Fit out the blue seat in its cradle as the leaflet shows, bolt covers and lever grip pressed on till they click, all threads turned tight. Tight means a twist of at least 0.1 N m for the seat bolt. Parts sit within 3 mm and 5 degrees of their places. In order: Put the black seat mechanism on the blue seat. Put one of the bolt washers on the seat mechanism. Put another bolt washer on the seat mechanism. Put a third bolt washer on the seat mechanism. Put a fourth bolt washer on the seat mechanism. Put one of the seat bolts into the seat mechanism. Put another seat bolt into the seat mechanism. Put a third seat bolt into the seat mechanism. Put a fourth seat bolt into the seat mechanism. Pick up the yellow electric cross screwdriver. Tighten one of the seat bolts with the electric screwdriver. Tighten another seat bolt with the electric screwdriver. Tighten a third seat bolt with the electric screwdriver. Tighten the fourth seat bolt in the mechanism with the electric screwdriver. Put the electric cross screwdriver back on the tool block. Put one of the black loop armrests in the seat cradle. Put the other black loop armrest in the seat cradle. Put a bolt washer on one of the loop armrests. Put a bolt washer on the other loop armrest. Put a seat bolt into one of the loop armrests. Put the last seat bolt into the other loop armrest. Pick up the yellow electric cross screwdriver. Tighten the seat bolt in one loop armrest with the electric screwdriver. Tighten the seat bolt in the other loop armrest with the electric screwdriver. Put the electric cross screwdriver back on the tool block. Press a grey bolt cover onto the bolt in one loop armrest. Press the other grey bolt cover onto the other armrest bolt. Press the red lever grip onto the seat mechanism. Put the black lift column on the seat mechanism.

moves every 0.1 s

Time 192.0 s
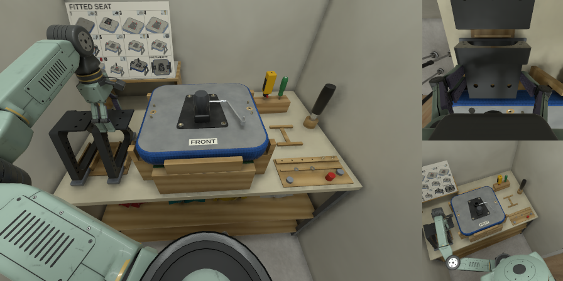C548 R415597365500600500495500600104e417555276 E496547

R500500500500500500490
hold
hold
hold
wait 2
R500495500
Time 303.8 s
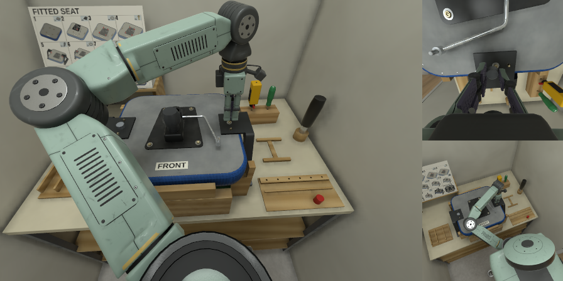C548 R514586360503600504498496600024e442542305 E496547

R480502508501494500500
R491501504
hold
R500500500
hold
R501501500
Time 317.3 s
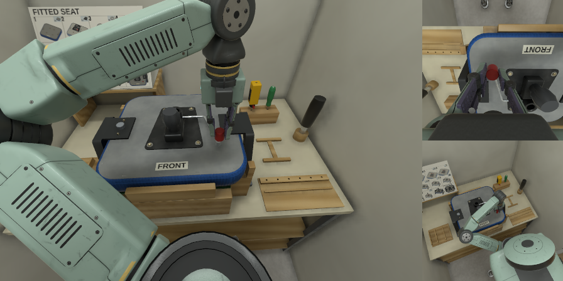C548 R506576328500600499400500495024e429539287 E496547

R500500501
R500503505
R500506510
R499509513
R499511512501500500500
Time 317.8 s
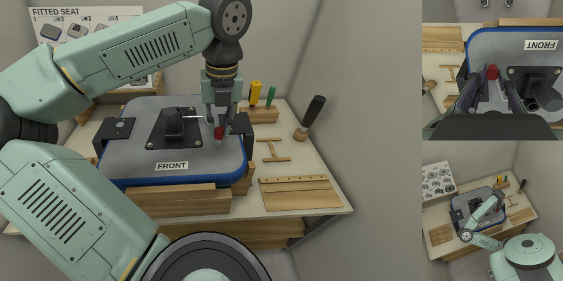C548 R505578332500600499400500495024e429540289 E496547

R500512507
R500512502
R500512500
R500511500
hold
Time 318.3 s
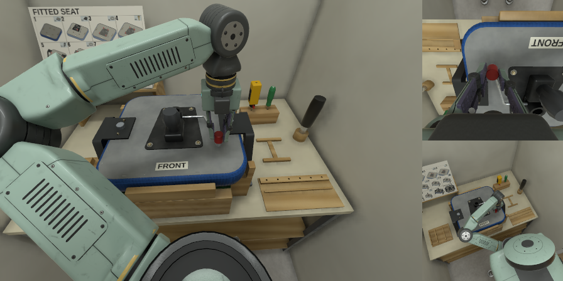C548 R505584333500600500400500495024e428543290 E496547

R500502500
hold
hold
R500502500500500500510
R500502500500500500508
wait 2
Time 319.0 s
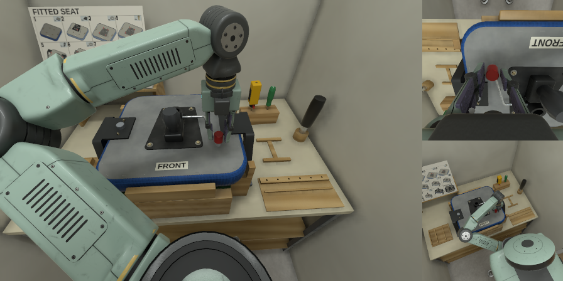C548 R505584333500600500400500494032e428543290 E496547

R500497500
R500493500
R500490500
R500489500
R500491501
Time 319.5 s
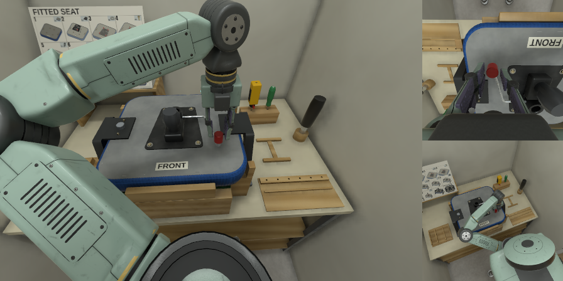C548 R505581333500600500400500495032e429541289 E496547

R500495501
hold
hold
R500500499500500500468
hold
R500500500
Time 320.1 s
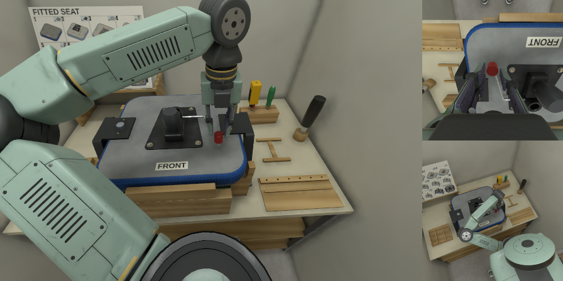C548 R505579333500600500400500495027e429541289 E496547

hold
hold
hold
hold
hold
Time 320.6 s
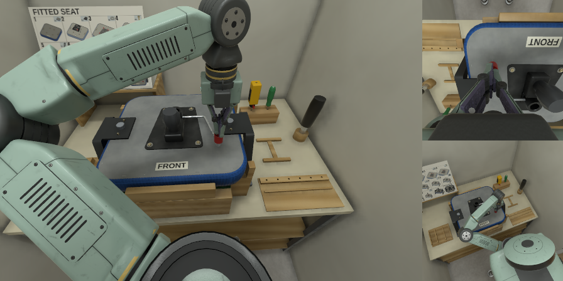C548 R505579333500600500400500495000e429541289 E496547

R500502500
R500504500
R500506500
R500506500
R500504500
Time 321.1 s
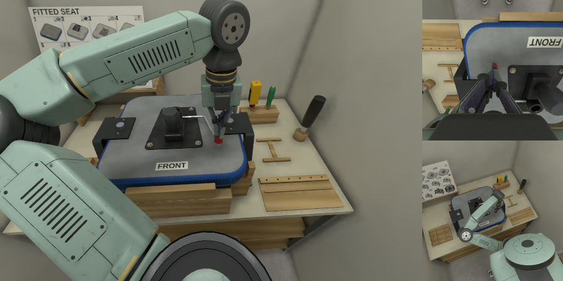C548 R505581333500600500400500495000e429541290 E496547

hold
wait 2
R500507500
R500511500
R500515500
R500518500
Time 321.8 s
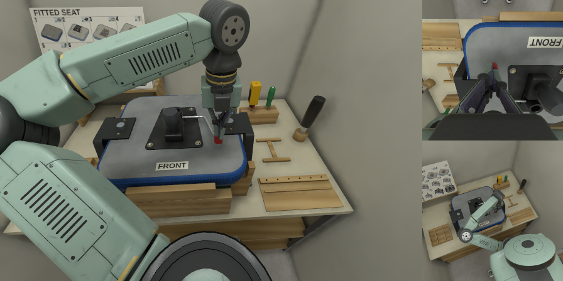C548 R505582334500600501400500494000e429542290 E496547

R500518501
R500517501
R500510501
R500504501
R500503500
R500502500
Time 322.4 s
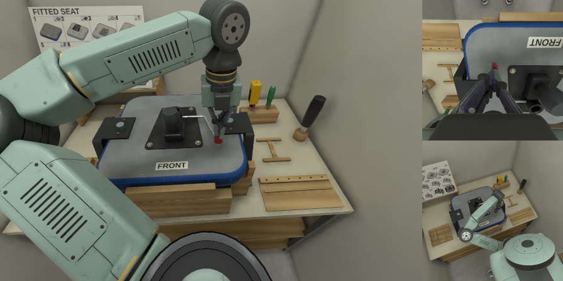C548 R505581333500600500400500494000e429541289 E496547

hold
hold
R500500500500500500514
R500498500
R500492500
R502487502500499500540
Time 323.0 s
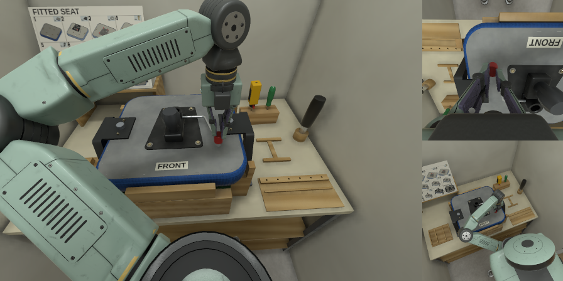C548 R505580333500600500400500494017e429541289 E496547

R512484508500493499540
R524486515500487497540e517488515
R533492520500482496500e521498527
R537498523500480496500e524502531
R538502524500480496500e524503529
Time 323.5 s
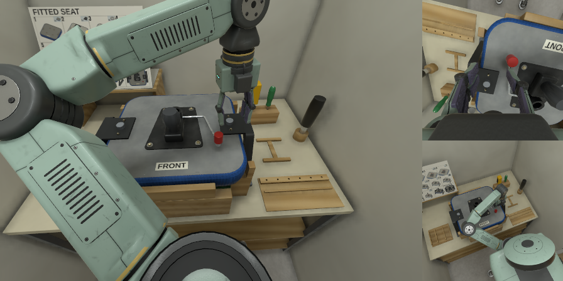C548 R517574340505600500404505472062e438537298 E496547

R539503524500480495500e525507530
R539505523500480495500e525506527
R539506524500480495500e527509528
R539506524500480495500e528510527
R539506524499480495500e528508524
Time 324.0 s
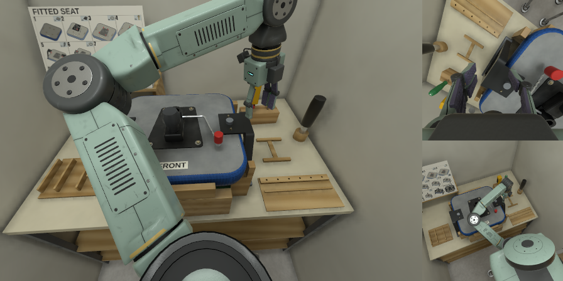C548 R537576353512599502421511440066e452541313 E496547

R539506524499480495500e529502519
R538506524499481495500e529506519
R539506525499480495500e530513521
R538507524498480495500e530512519
R538507523498481494500
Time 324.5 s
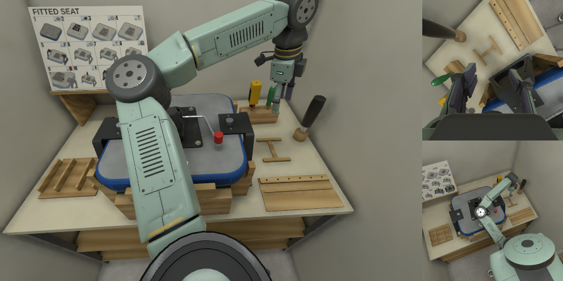C548 R557580365519598504448513416066e468545323 E496547

R538506524498481494500
R538506524497481494500
R538507524497480495500
R538507524497480495500
R538506524497481494500
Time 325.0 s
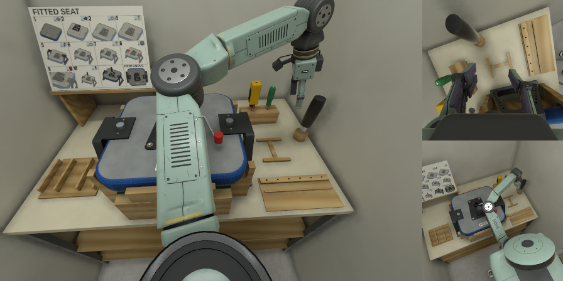C548 R575583376525597505477511403066e486546329 E496547

R538506524496481494500
R538507524496481494500
R537507524496482494500
R534506523496483494500
R527505518497486496500
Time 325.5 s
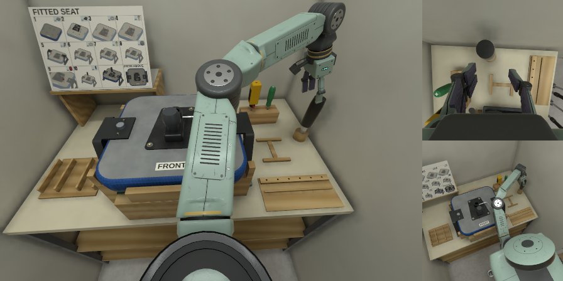C548 R596586389533594507514502401066e507550331 E496547

R518503512498490497500
R509501506
hold
R500500501
hold
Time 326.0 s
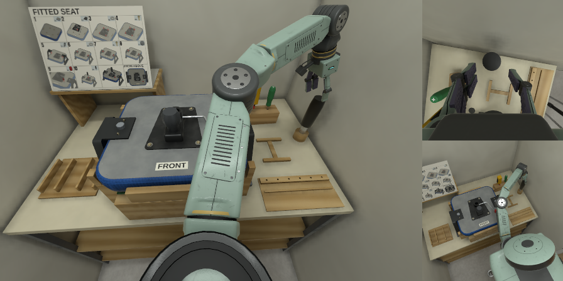C548 R601587392535593508522500403066e513551330 E496547

hold
R502504501
R504509501
R507518502
R509525503
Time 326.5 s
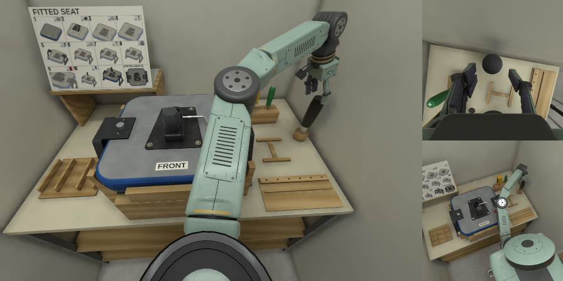C548 R602591393535593508522500403066e514553331 E496547

R511530503
R512530503500499499500
R511527503
R508522503
R506518502
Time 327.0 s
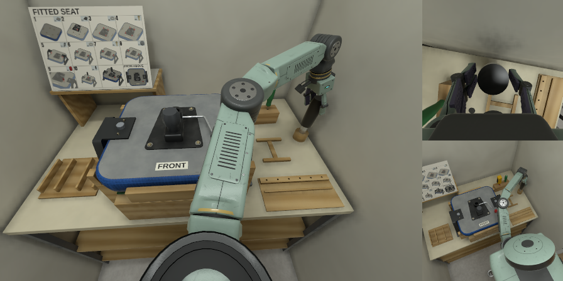C548 R608606394535593508523500403066e517560332 E496547

R505513501
hold
R501502500
hold
R500500500500500500460
R500500500500500500460
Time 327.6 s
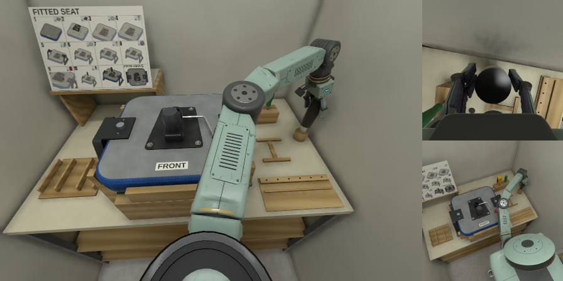C548 R609608394535593508523500403064e518562332 E496547

R500500500500500500460
R500500500500500500460
R500500500500500500460
R500500500500500500490
R500500500500500500490
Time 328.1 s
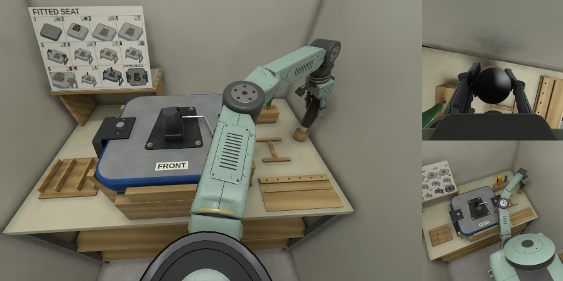C548 R609608394535593508523500403049e518562332 E496547

R500500500500500500490
hold
hold
hold
hold
R500493500
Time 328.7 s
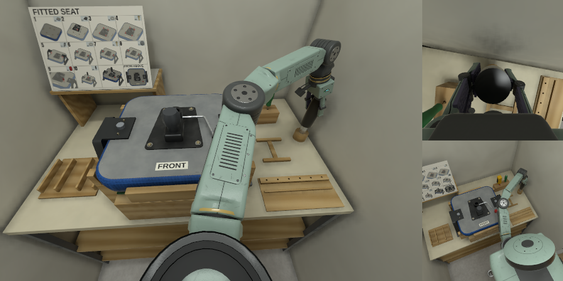C548 R609608394535593508523500403048e518562332 E496547

R500485500
R500472500
R498461500
R490453502501498500500
R480452504500497501500
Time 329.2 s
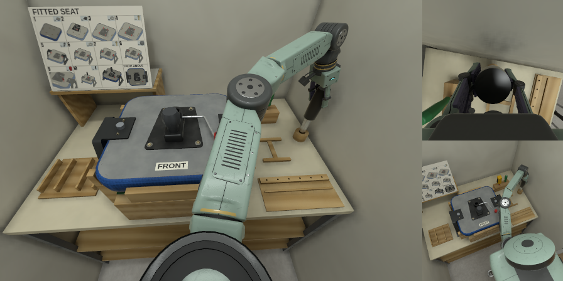C548 R608595394535593508524500403048e520556330 E496547

R467454504500495500500
R459458502500495500500
R452462499500495500500
R450464497500495500500
R450468496500495500500
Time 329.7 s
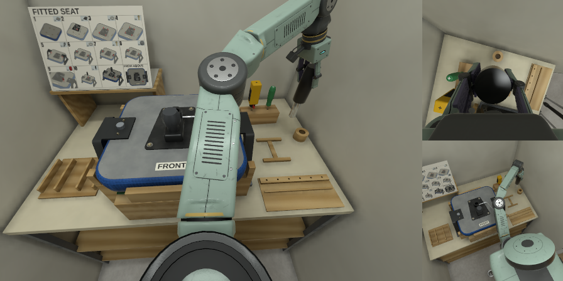C548 R590577395534593511531500405048e504545329 E496547

R448469496500495501500
R447471494499495500500
R446471493500494500500e458489490
R445473493500494500500e458491488
R447475493500495500500e462490486
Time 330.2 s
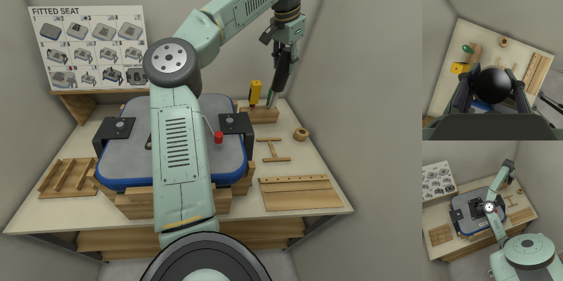C548 R561562393532593515541501409048e482538324 E496547

R445476493499495500500e462489483
R445476492500495500500
R445478491500495500500
R445479491500495500500
R445480491500495500500
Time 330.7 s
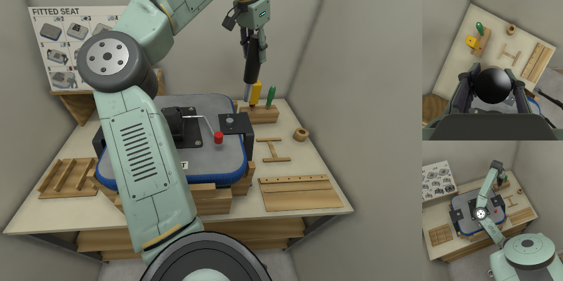C548 R533551389531593518550500413048e462533315 E496547

R444481490500495500500
R443483489500495500500
R444484489500495500500
R443485488500494500500
R442486487500494500500
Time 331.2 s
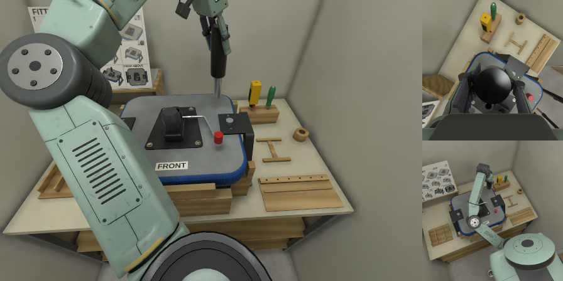C548 R504544384529593521558501418048e447531302 E496547

R444489486500495500500e476504478
R443491486500495500500e476506477
R444494485500495499500e477505476
R444497484500495499500
R448500484500495500500
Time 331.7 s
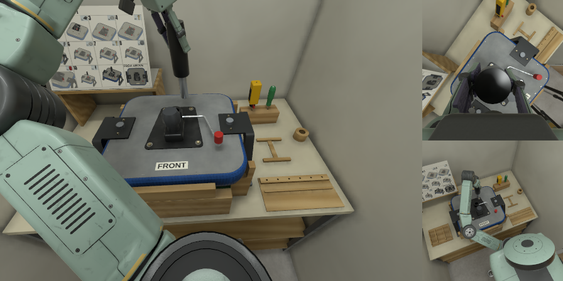C548 R478541377528593524564500423048e434533290 E496547

R453502484500496500500
R467502488500497500500
R479502492
R491500496
hold
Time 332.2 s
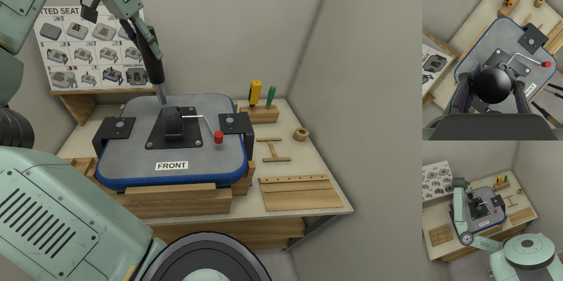C548 R460543372527593525568500427048e428535282 E496547

hold
R500497499500499500500
hold
hold
R506497496
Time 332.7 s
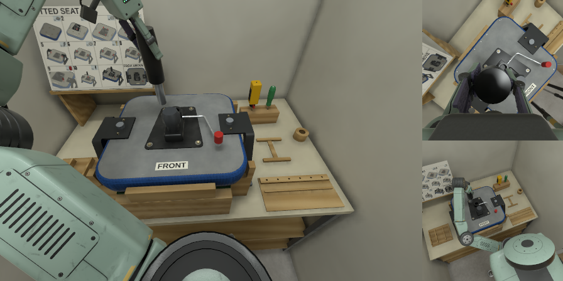C548 R460543371527593525569500428048e428535282 E496547

R512497492
R520497488
R524497486
R522500487
R514503490
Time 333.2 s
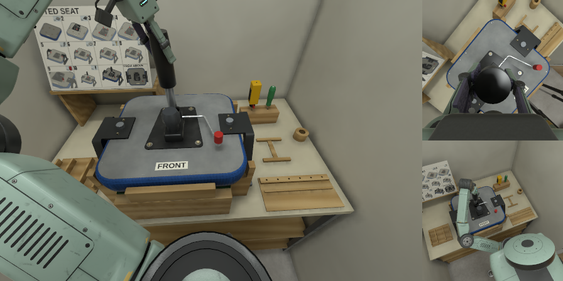C548 R470544366526593526569501428048e427534279 E496547

R507506495
R502508498
R500511499
R499514499e494510500
R500516499
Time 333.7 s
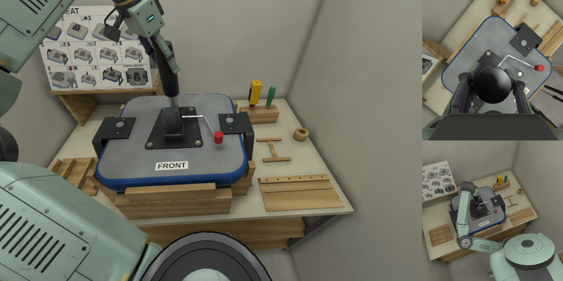C548 R471550365526593526569500428048e425538277 E496547

R500516500
R500512499
R500507499
hold
hold
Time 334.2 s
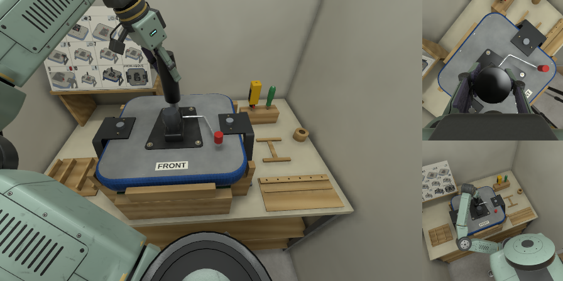C548 R471555365526593526569501428048e422541276 E496547

hold
R500501500499500500526
R500499499
R499495498
R498489497
